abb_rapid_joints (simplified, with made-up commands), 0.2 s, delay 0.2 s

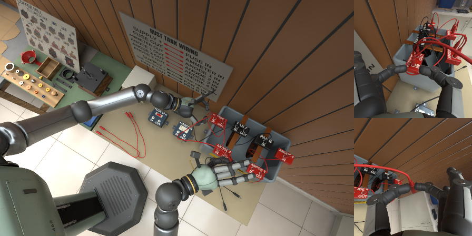R joints 48 35 -48 116 18 -72 70, 721 -165 1272, 98 -5 -17, 13 -49 86, 5, tips 0 -14 128, 23 78 145, 0 9 132, -23 77 145. L joints 40 17 -25 73 -38 -21 121, 797 51 1047, 71 -59 -38, -65 -75 -6, 22, tips 0 21 129, 23 -102 129, 0 -19 130, -23 -102 130. Torso joints 822. Base. Camera 545 -120 1969, 13 24 -96, 87 -49 -1
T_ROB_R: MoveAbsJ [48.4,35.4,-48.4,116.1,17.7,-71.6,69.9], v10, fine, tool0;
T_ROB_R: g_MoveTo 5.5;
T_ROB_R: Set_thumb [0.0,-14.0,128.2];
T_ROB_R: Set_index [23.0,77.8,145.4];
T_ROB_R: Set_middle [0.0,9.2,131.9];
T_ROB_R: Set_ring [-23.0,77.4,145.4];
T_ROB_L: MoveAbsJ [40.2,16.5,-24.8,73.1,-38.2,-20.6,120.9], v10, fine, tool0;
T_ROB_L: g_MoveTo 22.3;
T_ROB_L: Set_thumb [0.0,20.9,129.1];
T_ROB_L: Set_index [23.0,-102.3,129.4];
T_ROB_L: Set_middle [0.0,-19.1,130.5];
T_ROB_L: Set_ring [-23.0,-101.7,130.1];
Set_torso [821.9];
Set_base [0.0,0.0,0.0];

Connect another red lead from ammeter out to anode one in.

T_ROB_R: MoveAbsJ [53.9,36.7,-73.5,116.2,45.4,-70.2,73.1], v600, fine, tool0;
T_ROB_R: g_MoveTo 0.0;
T_ROB_R: Set_thumb [0.0,-6.5,123.7];
T_ROB_R: Set_index [23.0,77.2,145.1];
T_ROB_R: Set_middle [0.0,-3.8,123.9];
T_ROB_R: Set_ring [-23.0,76.9,144.9];
T_ROB_L: MoveAbsJ [38.4,23.3,-29.2,85.0,-35.5,-26.2,114.6], v300, fine, tool0;
T_ROB_L: g_MoveTo 22.1;
T_ROB_L: Set_thumb [0.0,21.1,129.1];
T_ROB_L: Set_index [23.0,-102.9,129.4];
T_ROB_L: Set_middle [0.0,-19.7,130.6];
T_ROB_L: Set_ring [-23.0,-102.0,130.0];
Set_torso [820.6];
Set_base [-0.1,-0.1,0.0];
